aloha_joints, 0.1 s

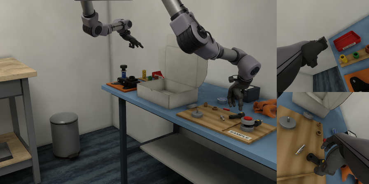R joints -2 34 74 63 -59 -74, 377 -473 874, -2 -15 -99, 61 78 -13, 62, tips 15 8 125, 24 85 125, 5 85 125, -11 40 66, -27 38 59. L joints 21 19 73 22 -58 -7, 592 425 1006, 0 0 -100, -100 0 0, 0, tips 55 -91 68, 30 -143 97, 5 -40 64, -20 -145 97, -44 -122 85. Torso joints 677. Base. Camera -855 -1005 1342, 69 66 -30, 69 -73 -1
[0.372, 0.339, 1.269, 0.386, -1.014, -0.116, 0.00, 0.055, -0.091, 0.068, 0.030, -0.143, 0.097, 0.005, -0.040, 0.064, -0.020, -0.145, 0.097, -0.044, -0.122, 0.085, -0.040, 0.599, 1.297, 1.107, -1.035, -1.293, 0.64, 0.015, 0.008, 0.125, 0.024, 0.085, 0.125, 0.005, 0.085, 0.125, -0.011, 0.040, 0.066, -0.027, 0.038, 0.059, 0.677, 0.000, 0.000, 0.000]

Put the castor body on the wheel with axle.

[0.372, 0.339, 1.269, 0.386, -1.014, -0.116, 0.00, 0.055, -0.091, 0.068, 0.030, -0.143, 0.096, 0.005, -0.041, 0.064, -0.020, -0.145, 0.097, -0.044, -0.122, 0.085, -0.031, 0.592, 1.276, 1.106, -1.031, -1.309, 0.48, 0.015, 0.017, 0.125, 0.023, 0.075, 0.125, 0.005, 0.076, 0.125, -0.012, 0.040, 0.065, -0.027, 0.037, 0.059, 0.677, 0.000, 0.000, 0.000]
